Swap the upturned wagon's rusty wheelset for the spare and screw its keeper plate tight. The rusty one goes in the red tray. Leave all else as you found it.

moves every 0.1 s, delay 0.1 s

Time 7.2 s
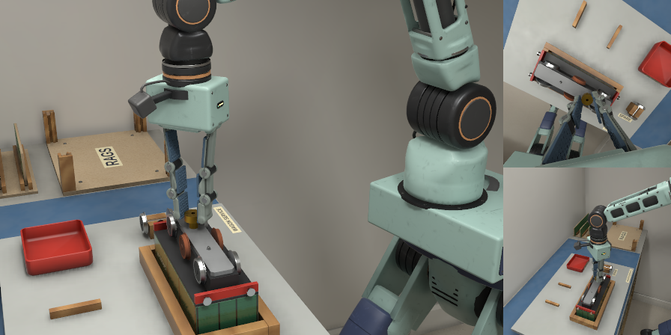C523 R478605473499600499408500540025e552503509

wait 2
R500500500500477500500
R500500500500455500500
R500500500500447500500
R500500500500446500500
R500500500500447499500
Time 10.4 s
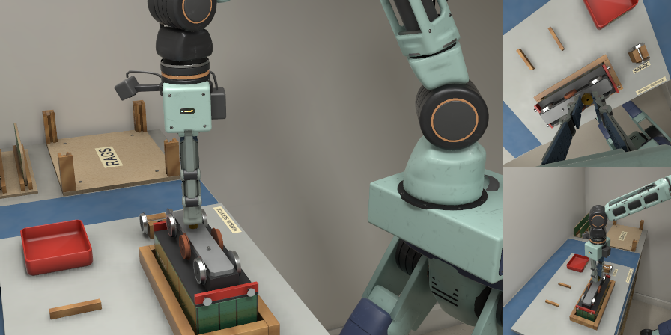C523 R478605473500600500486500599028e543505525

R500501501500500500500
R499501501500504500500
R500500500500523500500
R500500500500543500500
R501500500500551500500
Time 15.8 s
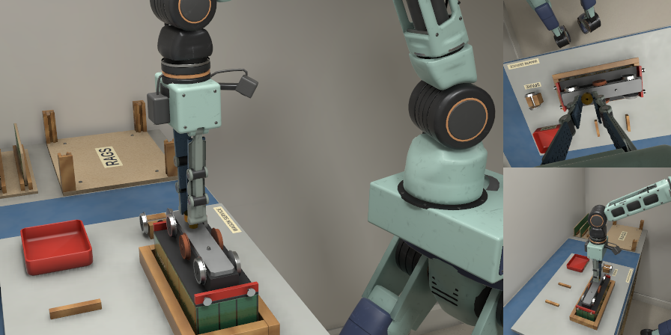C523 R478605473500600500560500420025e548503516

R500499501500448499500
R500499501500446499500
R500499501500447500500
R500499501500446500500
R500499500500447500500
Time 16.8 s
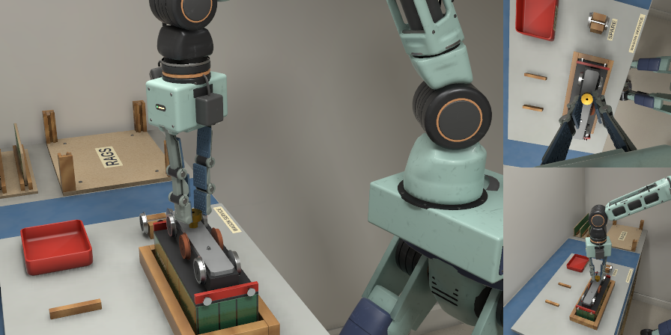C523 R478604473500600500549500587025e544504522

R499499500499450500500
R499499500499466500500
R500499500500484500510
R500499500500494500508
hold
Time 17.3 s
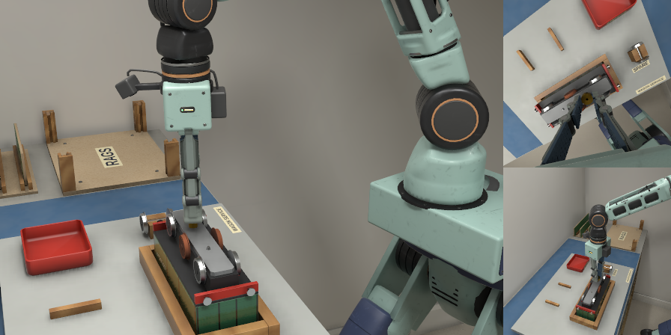C523 R478604473500600500488500599032e543505524

hold
R500501500500504500500
R500501500500523500500
R500500500500543500500
R500500500500552500500
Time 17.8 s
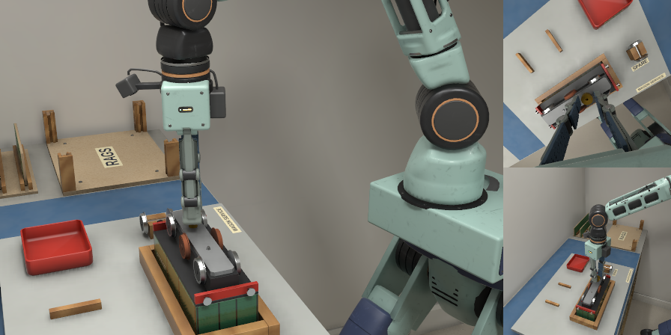C523 R478604473500600500511500599033e544504523

R500500500501553500500
R501500500501554500500
R501500499500553500500
R500500500500554500500
R499500500501555500500
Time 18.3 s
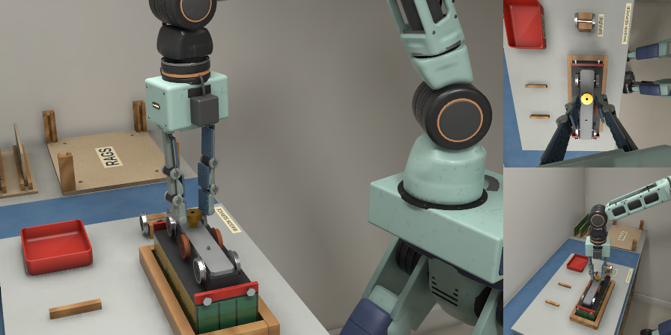C523 R478604473500600499589500545033e546503519

R500500500501554500500
R500500500501554500500
R500500500500554500500
R500500500500554501500
R500500500501554500500
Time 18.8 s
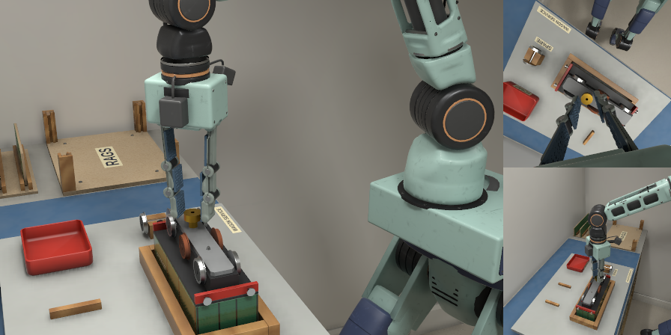C523 R478604473500600499586500448033e548503516

R500500500501554500500
R500500500500554500500
R501500500500554500500
R500500500500553500500e501500499
R499500500501553500500
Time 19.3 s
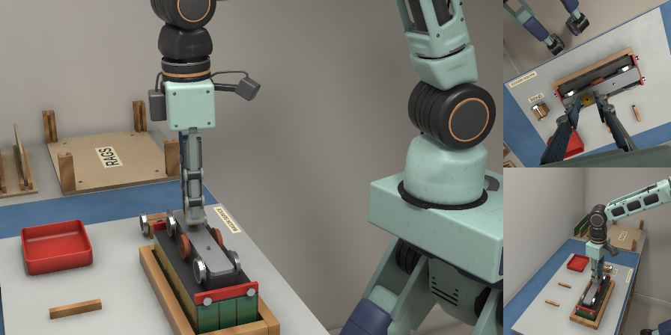C523 R478604473500600500502500400033e549503514

R500500500501554500500
R500500499500554500500
R500500500500553501500
R500500501501553501500
R500500500501553500500
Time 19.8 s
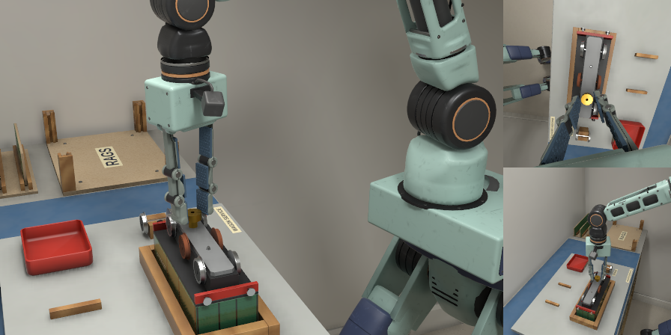C523 R478604473500600500416499445033e551503511

R500500500500554500500
R500500500500554500500
R500500500500551500500
R500500500500531500500
hold
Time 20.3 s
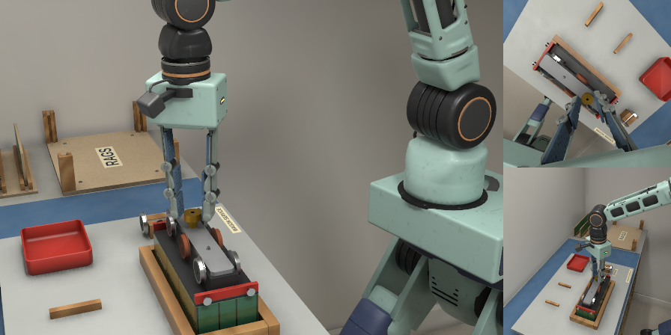C523 R478604473500600500407500536033e552503509

hold
R500500500500500500489
hold
hold
hold
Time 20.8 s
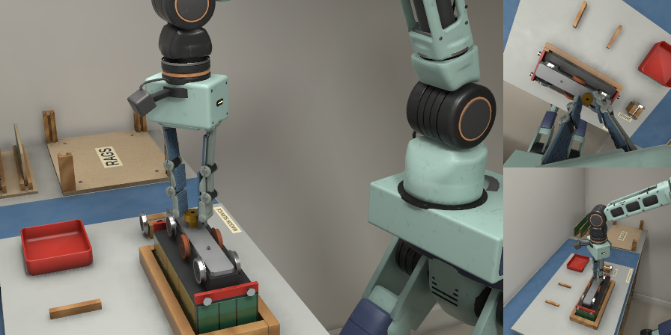C523 R478604473500600499408500540025e552503509

hold
R500500500500500500496
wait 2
R500500500500477500500
R500500500500455500500
R500500500500448500500
R500500500500447500500
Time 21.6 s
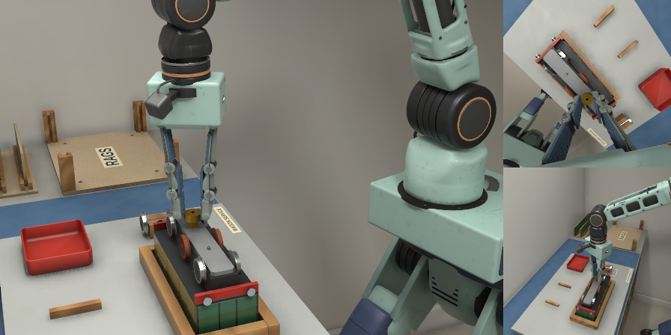C523 R478604473500600500401500489025e551503510

R500500500500446500500
R500500500500446500500
R500500500499447500500
R500500500499445499500e496500508
R500500500500446499500
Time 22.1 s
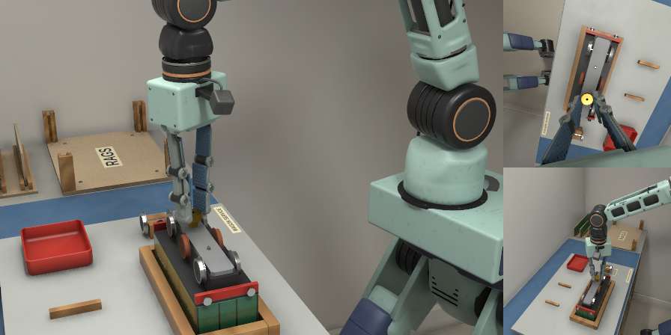C523 R478604473500600500457500410025e550503513

R500500500500447500500
R500500500500447500500
R500500500500446500500
R500500500499446500500
R500500500499446500500
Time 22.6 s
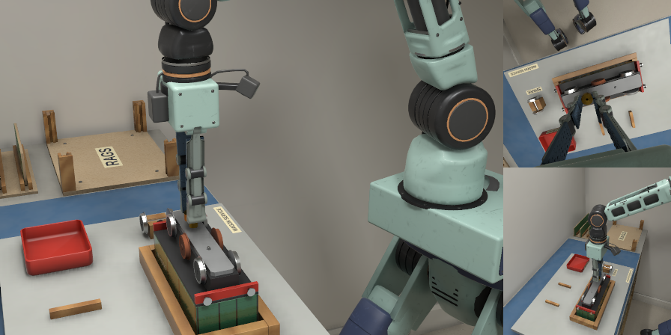C523 R478604473499600500553500415025e549503515

R500500500500447499500
R500500500500447499500
R500499500500447500500
R500499500499446500500
R500499500499446500500
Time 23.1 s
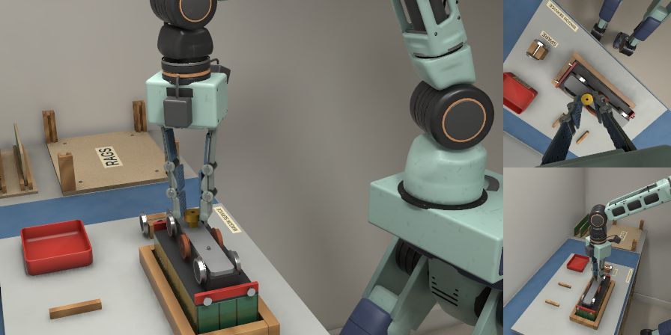C523 R478604473500600500600500498025e547503518

R500499500500446500500e495501508
R500499500500446500500
R500499500499446500500
R500499500499446500500
R500499500500447500500
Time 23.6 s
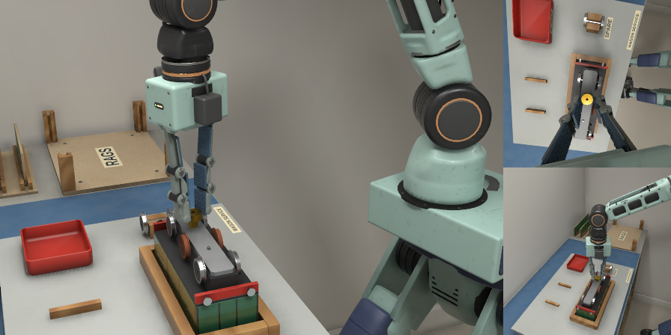C523 R478604473500600500554500584025e545504522

R500499500500447500500
R500499500500450500500
R500499500500466500500
R500499500500484500510
R500499500500494500508
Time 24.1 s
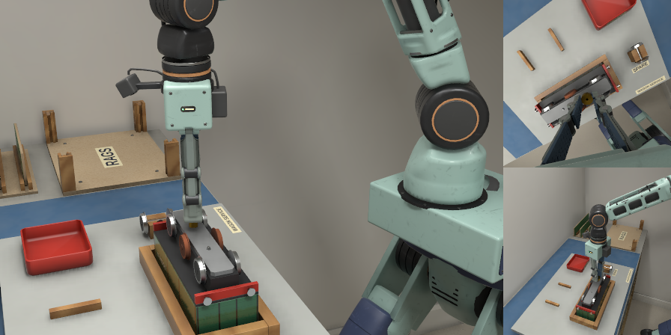C523 R478604473499600500486500599028e543504524

hold
hold
R500501500500504499500
R500501500500523500500
R500500500500543500500
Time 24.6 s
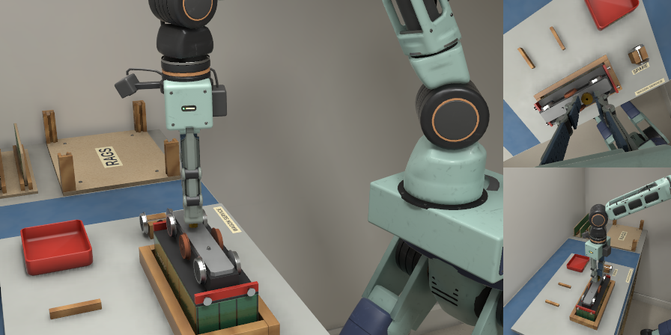C523 R478604473500600500499500600033e543504523

R501499500500552500500
R500500500500554500500
R500501500501555500500
R500500500501555500500
R500500500500554500500
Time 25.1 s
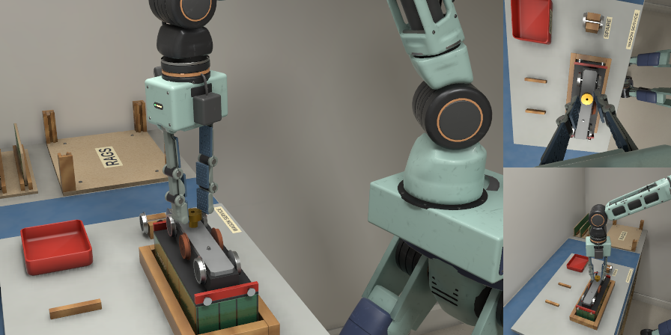C523 R478604473500600500583500556033e546503519

R500500500500554501500
R500500500501553500500
R500500499501554500500
R500500499500555500500
R500500500500555500500
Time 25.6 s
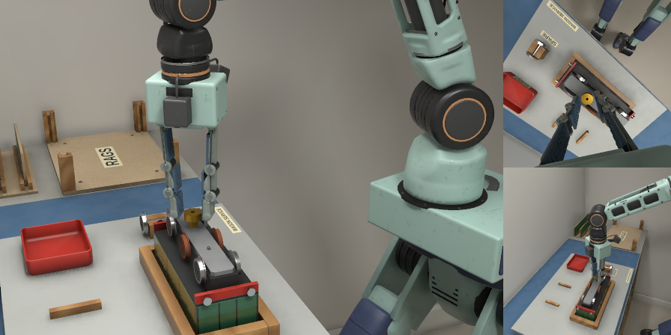C523 R478604473500600500591500458033e548503516

R500500501500554500500
R500500500501555500500
R500500500501553500500e501500498
R500501500500554500500
R500501500500554500500
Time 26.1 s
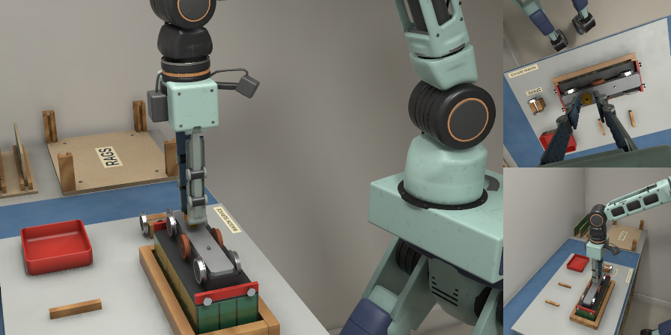C523 R478604473500600500513500401033e549503514

R500500499501554500500
R500499500501554500500
R500500500500554501500
R500500500500555501500
R500500500500554500500
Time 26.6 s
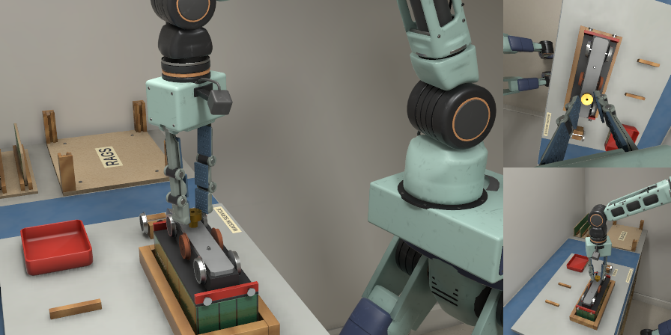C523 R478604473500600500423499437033e551503512

R500500500501554500500
R500500500501555500500
R500500499500554500500
R500500500500551500500
R500500500500531500500
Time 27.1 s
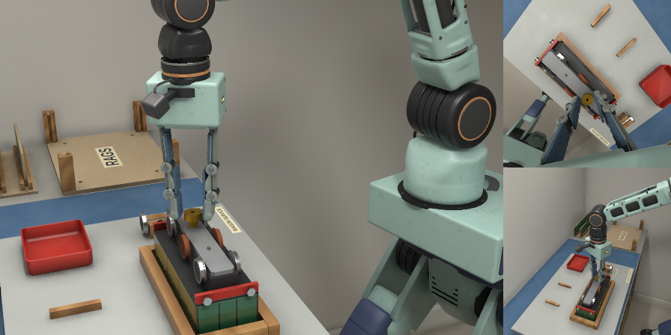C523 R478604473500600500405500530033e552503509

R500500500500511500500
hold
R500500500500500500489
hold
hold
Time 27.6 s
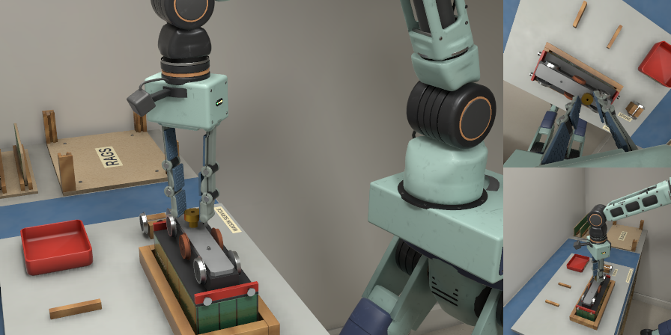C523 R478604473500600500408500540025e552503509

hold
hold
R500500500500500500496
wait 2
R500500500500477500500
R500500500500455500500
R500500500500447500500
R500500500499447500500
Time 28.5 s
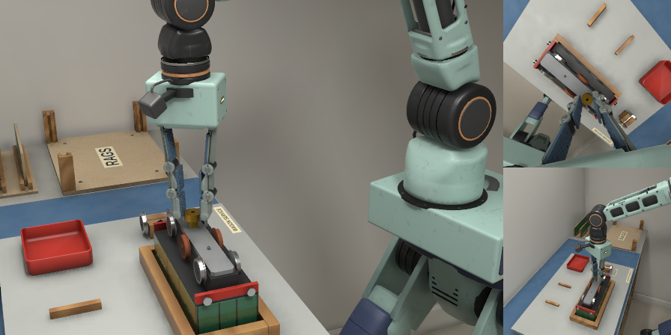C523 R478604473500600500400500498025e551503510

R500500500499446500500e497500508
R500500500500446500500
R500500500500447500500
R500500500499446500500
R499500500499447500500
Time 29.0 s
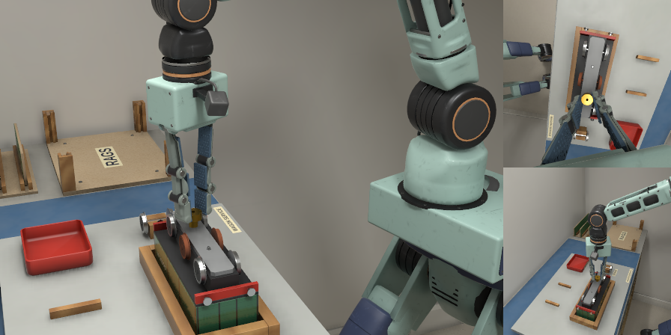C523 R478604473500600500447500415025e550503513

R499500500500446500500
R499500499500446500500
R499500499499446500500
R500500499499447500500
R500500499500447500500
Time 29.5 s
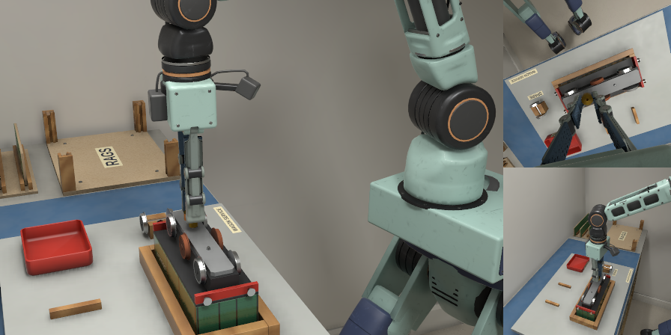C523 R478604473500600500543500410025e549503515

R500500499500446500500
R500500499499447499500
R500500499499447500500
R500500499499446500500e495501508
R500500499500446500500
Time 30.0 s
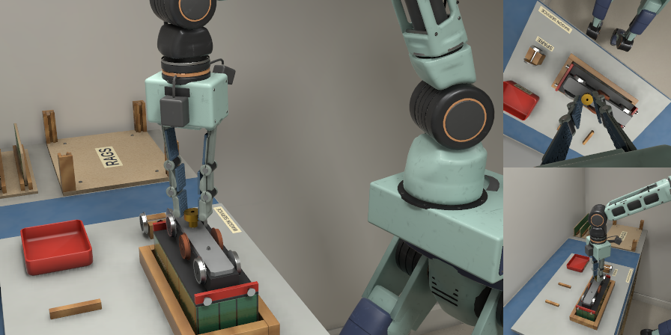C523 R478604473499600500599501488025e547503518

R500500499500447500500
R500500499499446499500
R500500499499446499500
R501500499499446500500
R501500499500446500500
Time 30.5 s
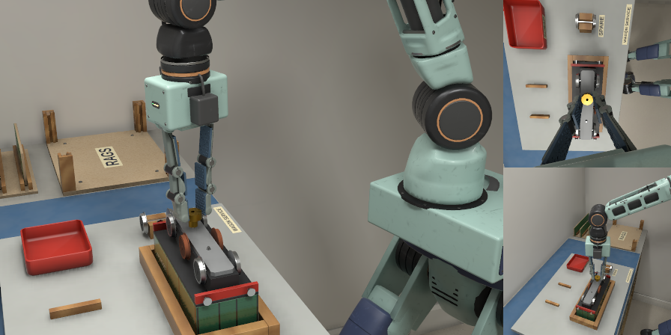C523 R478604473500600500564500577025e545504521

R501500499500446500500
R501500500499449499500
R501500500499466499500
R500500500500483500510
R501500500500494500508
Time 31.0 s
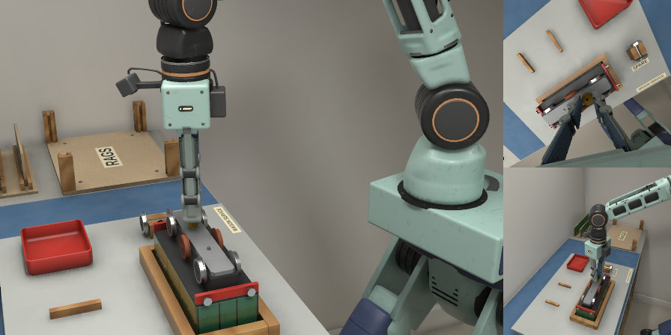C523 R478604473500600500488500599025e543504524

hold
hold
R499500500500504500500
R499500500500523500500
R500500500500543500500
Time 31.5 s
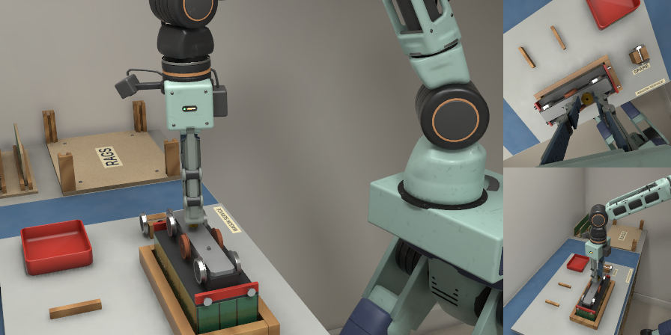C523 R478604473500600500491500600033e544504523

R500500500500553500500
R500500500501553500500
R500500500501553500500
R501500500500554500500
R500500500500554500500
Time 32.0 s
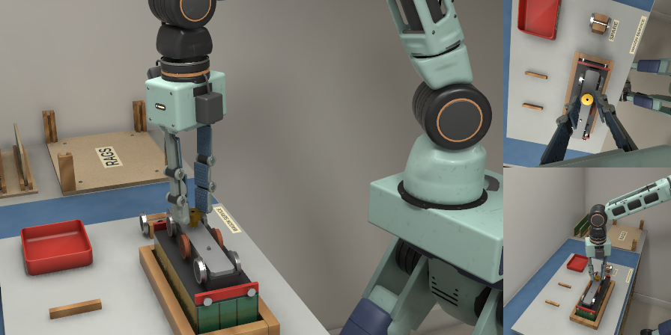C523 R478604473500600500577500563033e546503519

R500500500501554500500
R500500500501554500500
R500500500501554500500
R500500500500554500500e501500498
R500500500500554500500
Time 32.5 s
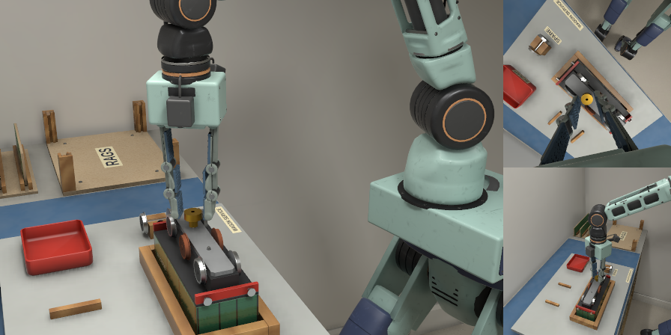C523 R478604473500600500595500467033e548503517

R500500501501554500500
R500500499501554500500
R500500499500553501500
R500500500500554501500
R500500500500554500500
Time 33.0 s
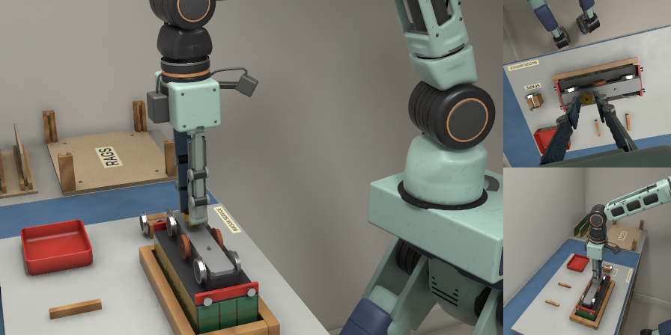C523 R478604473500600500523500403033e549503514

R500501500500554500500
R500500500501553500500
R500500500501554500500
R500500500500554500500
R500500501500554500500
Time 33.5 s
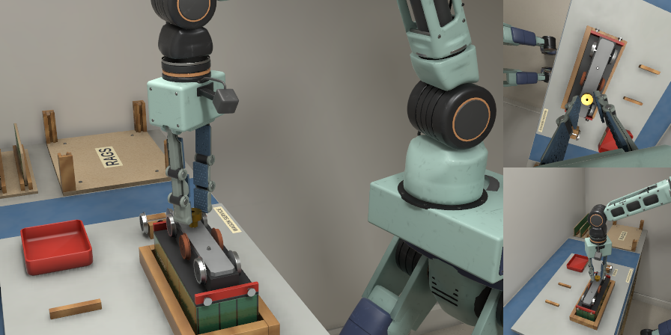C523 R478604473500600500429500429033e551503511

R500500500500554500500
R500501499501554500500
R500500500501553500500
R500500501500551501500
R500500501500532501500
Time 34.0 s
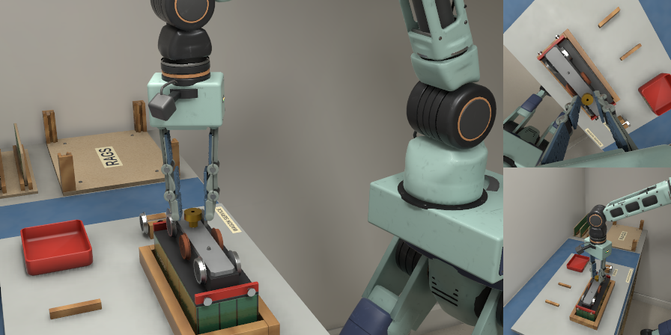C523 R478604473500600500402500521033e552503509

R500500500500512500500
hold
R500500500500500500489
R500500500500499500500
hold
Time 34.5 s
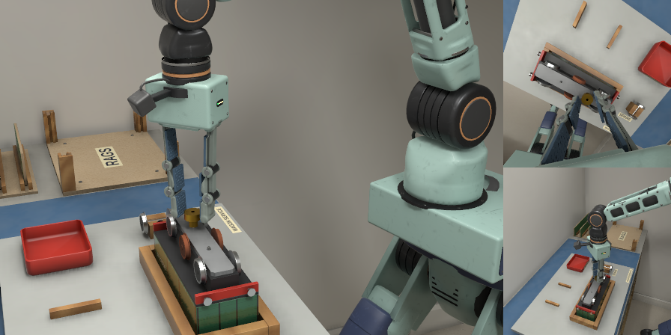C523 R478604473500600500408500540028e552503509

hold
hold
R500500500500500500496
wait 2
R500500500500477500500
R500500500500454500500
R500500500500446500500e496500507
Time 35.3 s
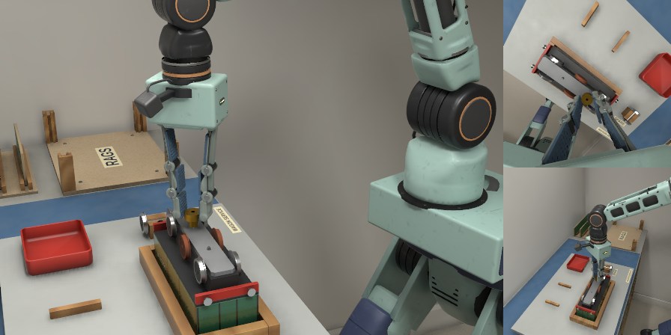C523 R478604473500600500400500507025e552503509

R500500500500446500500
R500500500499446499500
R500500500499445499500
R500500500500446500500
R500500500500444500500
